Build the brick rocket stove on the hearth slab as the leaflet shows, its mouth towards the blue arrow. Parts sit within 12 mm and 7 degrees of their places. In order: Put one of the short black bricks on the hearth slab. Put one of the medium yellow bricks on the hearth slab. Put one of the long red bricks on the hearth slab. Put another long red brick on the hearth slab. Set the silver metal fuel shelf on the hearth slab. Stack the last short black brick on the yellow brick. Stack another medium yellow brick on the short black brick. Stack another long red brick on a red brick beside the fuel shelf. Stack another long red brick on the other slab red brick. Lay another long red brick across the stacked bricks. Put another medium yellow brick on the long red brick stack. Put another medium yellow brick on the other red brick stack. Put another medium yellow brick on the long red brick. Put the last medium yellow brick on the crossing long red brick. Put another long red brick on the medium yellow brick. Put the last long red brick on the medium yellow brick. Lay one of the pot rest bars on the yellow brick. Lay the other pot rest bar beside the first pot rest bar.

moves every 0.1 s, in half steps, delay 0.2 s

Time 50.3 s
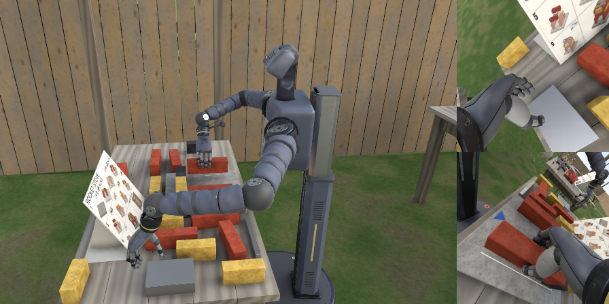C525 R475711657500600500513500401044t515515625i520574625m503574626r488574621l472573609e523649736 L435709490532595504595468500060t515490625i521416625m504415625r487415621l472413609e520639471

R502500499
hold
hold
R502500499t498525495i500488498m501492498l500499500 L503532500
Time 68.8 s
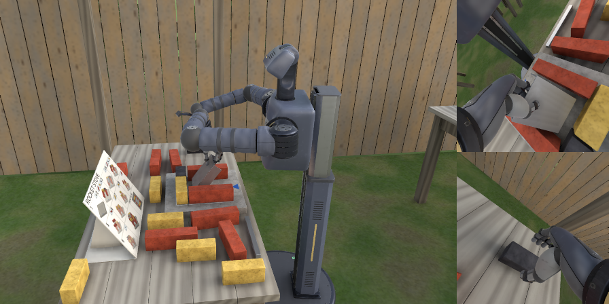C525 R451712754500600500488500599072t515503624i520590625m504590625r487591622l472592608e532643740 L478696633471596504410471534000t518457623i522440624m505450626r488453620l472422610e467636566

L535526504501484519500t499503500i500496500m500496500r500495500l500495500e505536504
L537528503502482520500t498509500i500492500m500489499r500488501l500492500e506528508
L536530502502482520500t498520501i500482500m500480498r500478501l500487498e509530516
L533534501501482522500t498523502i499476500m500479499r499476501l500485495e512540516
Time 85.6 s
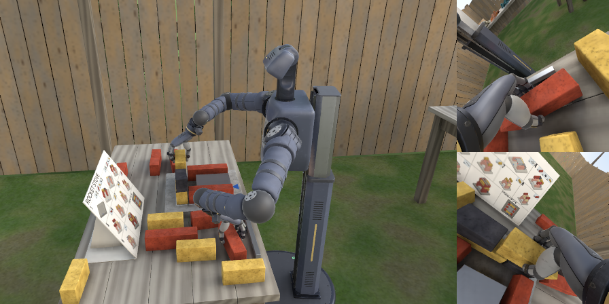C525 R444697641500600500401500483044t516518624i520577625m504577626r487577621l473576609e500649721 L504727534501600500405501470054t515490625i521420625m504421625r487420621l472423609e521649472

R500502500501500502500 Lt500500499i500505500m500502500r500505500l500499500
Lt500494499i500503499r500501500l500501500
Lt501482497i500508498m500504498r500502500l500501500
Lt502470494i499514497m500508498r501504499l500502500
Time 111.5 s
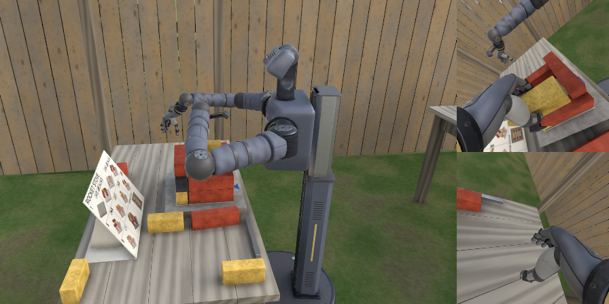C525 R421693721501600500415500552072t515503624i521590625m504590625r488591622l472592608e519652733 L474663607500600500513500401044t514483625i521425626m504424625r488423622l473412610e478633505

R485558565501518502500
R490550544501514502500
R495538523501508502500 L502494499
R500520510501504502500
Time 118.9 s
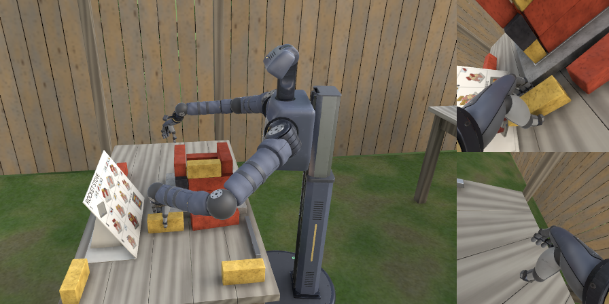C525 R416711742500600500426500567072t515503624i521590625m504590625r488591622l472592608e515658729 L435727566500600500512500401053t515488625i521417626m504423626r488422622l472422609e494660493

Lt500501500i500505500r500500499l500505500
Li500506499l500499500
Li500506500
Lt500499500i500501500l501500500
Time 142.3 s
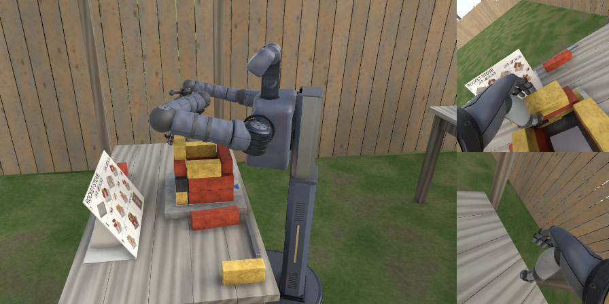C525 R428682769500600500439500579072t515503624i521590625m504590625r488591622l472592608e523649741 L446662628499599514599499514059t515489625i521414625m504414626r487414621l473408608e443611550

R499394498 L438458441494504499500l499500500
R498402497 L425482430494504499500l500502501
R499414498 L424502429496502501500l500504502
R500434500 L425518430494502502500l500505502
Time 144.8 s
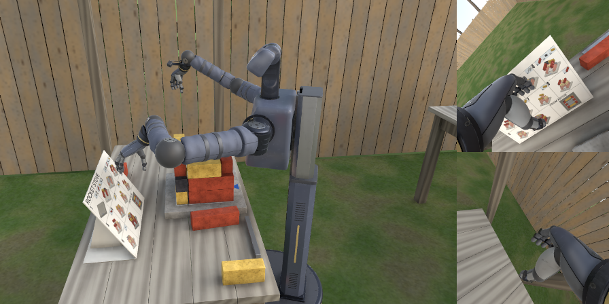C525 R428646769500600500439500579072t515503624i521590625m504590625r488591622l472592608e514634740 L402678586500600500600500506073t515497625i521409626m504410626r487409621l472408608e454625510

L502498499 B469500501
L509494499 B455499506
B447499508
B445499506
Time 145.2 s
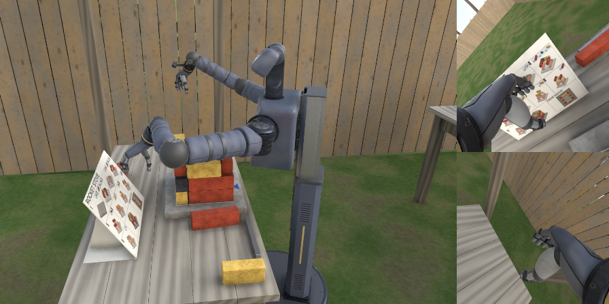C525 R437647769501600500440501580072t515503624i521590625m504590625r488591622l472592608e522634738 L409678587501600500600499505073t515497625i521409626m504410626r487409621l472408608e459625510

B450499504
R492506503 B460499504
B475499503
B490499503
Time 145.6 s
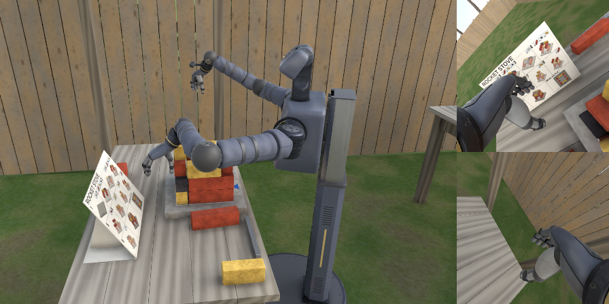C525 R459645762500600500440500580072t515503624i521590625m504590625r488591622l472592608e543634733 L433677579500600500600500505073t515497625i521409626m504410626r487409621l472408608e482625504

B499499505
B501499508
B501499514
B500499520
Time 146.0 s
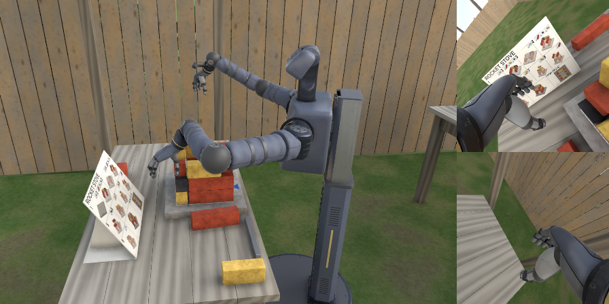C525 R460646759500600500438500579072t515503624i521590625m504590625r488591622l472592608e547634731 L437678576500600500600500507073t515497625i521409626m504410626r487409621l472408608e490625501

R503496498 B500499527
L500500497 B500499534
B500499540
R498500497 B500499546
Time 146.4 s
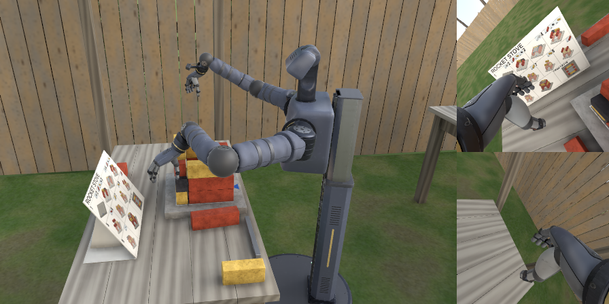C525 R449646750500600500433500574072t515503624i521590625m504590625r488591622l472592608e539634728 L439677566500600500599500514073t515497625i521409626m504410626r487409621l472408608e495625495

R500498497 B500499551
R500498497 L503498498 B500499556
B500499560
L500500497 B500499565
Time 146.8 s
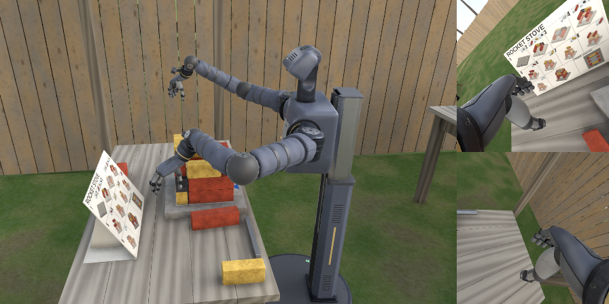C525 R429646728500600500423500564072t515503624i521590625m504590625r488591622l472592608e522634720 L445678545500600500596500528073t515497625i521409626m504410626r487409621l472408608e510625484

B500499569
B500499573
R502498499 B500499576
L502500499500498500500 B500499579
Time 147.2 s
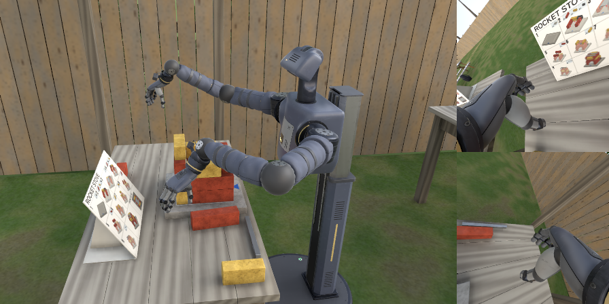C525 R406646694500600500412500548072t515503624i521590625m504590625r488591622l472592608e500634705 L458678517500600500589500546073t515497625i521409626m504410626r487409621l472408608e533625471

B500499581
B500499583
R502500499 B500499585
B500499586
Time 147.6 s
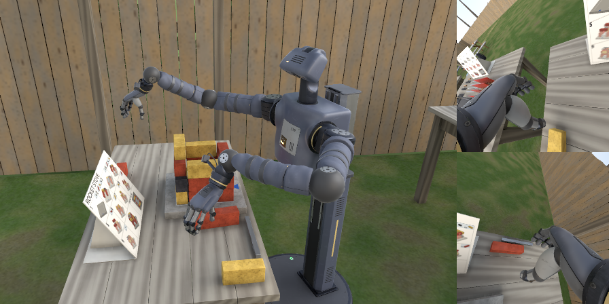C525 R389646649500600500403500526072t515503624i521590625m504590625r488591622l472592608e477634682 L481678489500600500575500566073t515497625i521409626m504410626r487409621l472408608e564625462

B501499587
R500498500 B501499587
B501499587
B500499586
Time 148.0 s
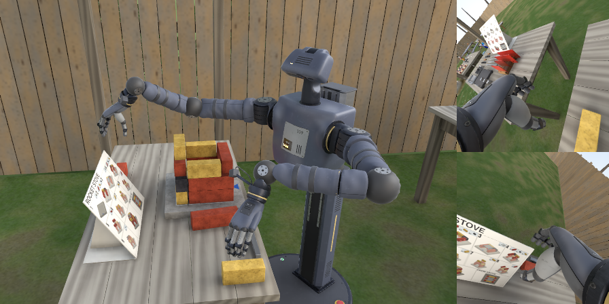C525 R382646596500600500400500500072t515503624i521590625m504590625r488591622l472592608e460634651 L512678465500600500555500583073t515497625i521409626m504410626r487409621l472408608e600625460

B500499585
B500499583
B501499581
B501499578
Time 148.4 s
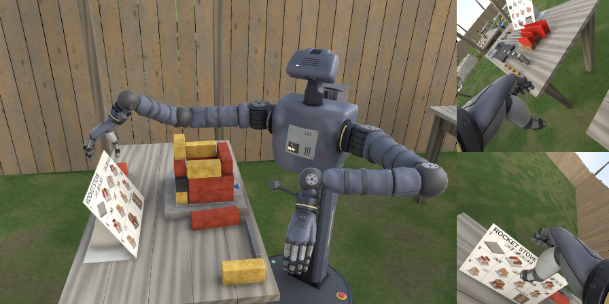C525 R390646544500600500403500475072t515503624i521590625m504590625r488591622l472592608e450634617 L549678451500600500532500595073t515497625i521409626m504410626r487409621l472408608e635625468

B501499576
B501499572
B501498568
R500500503 B501498564
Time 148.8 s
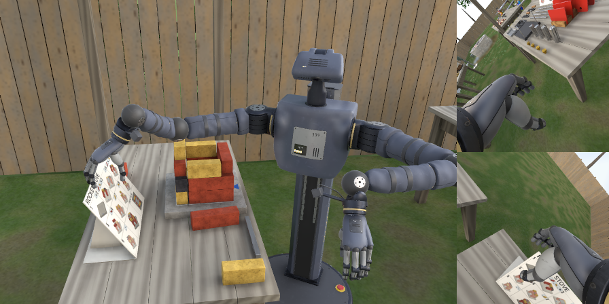C525 R407646500500600500412500453072t515503624i521590625m504590625r488591622l472592608e450634584 L584678446500600500510500600073t515497625i521409626m504410626r487409621l472408608e664625483

B501498560
B501498555
L497500500 B501498550
B501498545
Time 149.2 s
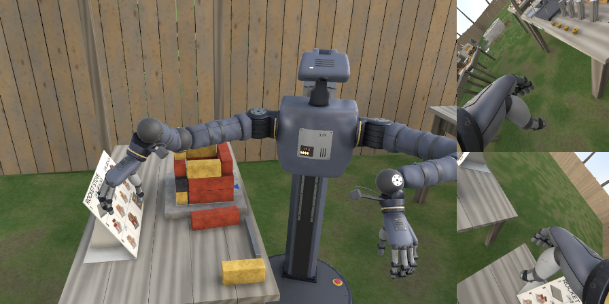C525 R429646468500600500422500437072t515503624i521590625m504590625r488591622l472592608e455634558 L612678448500600500491500600073t515497625i521409626m504410626r487409621l472408608e685625499

B501498539
R497500502 B501498533
L498498501 B501498527
B501498522
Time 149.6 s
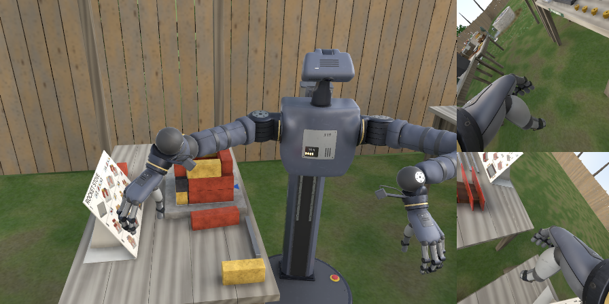C525 R447646448500600500431500428072t515503624i521590625m504590625r488591622l472592608e462634540 L631678452500600500478500598073t515497625i521409626m504410626r487409621l472408608e697625514

L498498501500502500500 B501498516
R498500504 L497500500 B501498509
Le496490498 B500498503
R498500501 B495498500
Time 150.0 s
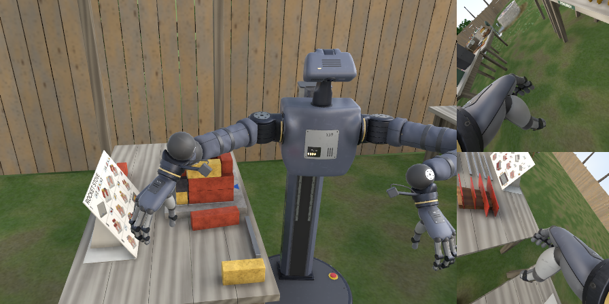C525 R456646441500600500435500424072t515503624i521590625m504590625r488591622l472592608e466634531 L640677455500600500473500596073t515497625i521409626m504410626r487409621l472408608e702625521

B486498499
B476498496
R503492508 B468499490
B460500486
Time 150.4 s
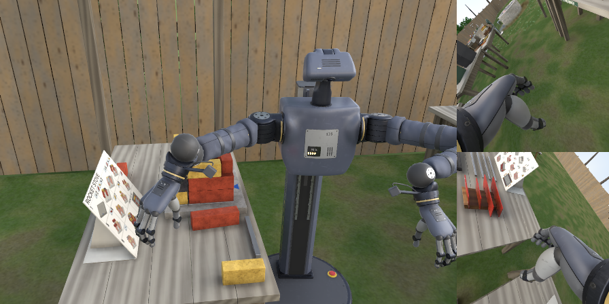C525 R459647441500600501437500422072t515503624i521590625m504590625r488591622l472592608e468634532 L643678459500600500471500596073t515497625i521409626m504410626r487409621l472408608e704623526

B452500486
B445500488
L502498503 B440501489
B436501489
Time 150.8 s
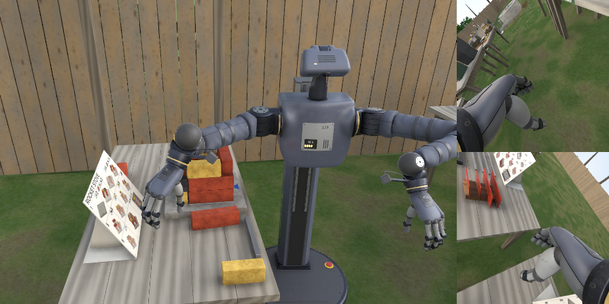C525 R458646460500600500437500423072t515503624i521590625m504590625r488591622l472592608e468634548 L642678478500600500471500596073t515497625i521409626m504410626r487409621l472408608e704623543

B433502491
B430502492
B429502493
B429502496
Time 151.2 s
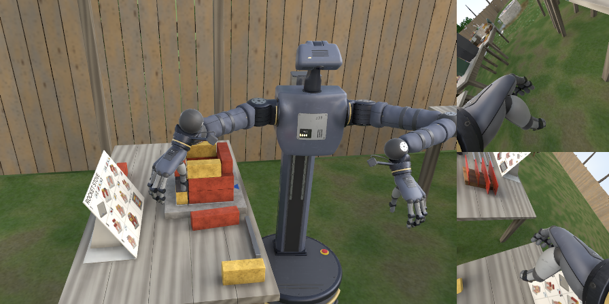C525 R458646489500600500436500423072t515503624i521590625m504590625r488591622l472592608e467634576 L641678505500600500472500596073t515497625i521409626m504410626r487409621l472408608e704623569

B431502497
B434502498
B438502499
B442502500
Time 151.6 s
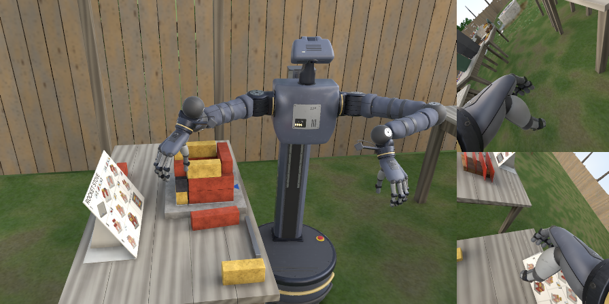C525 R457646521500600500435500424072t515503624i521590625m504590625r488591622l472592608e467634608 L641677535500600500473500596073t515497625i521409626m504410626r487409621l472408608e704623598

B448502502
B455502503
B464502504
B472502504
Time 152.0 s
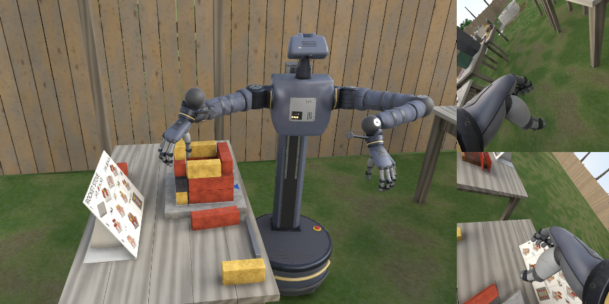C525 R456646546500600500435500424072t515503624i521590625m504590625r488591622l472592608e467634634 L640677559500600500474500596073t515497625i521409626m504410626r487409621l472408608e704623623

B481502504
B489501504
B497502500
B500502489
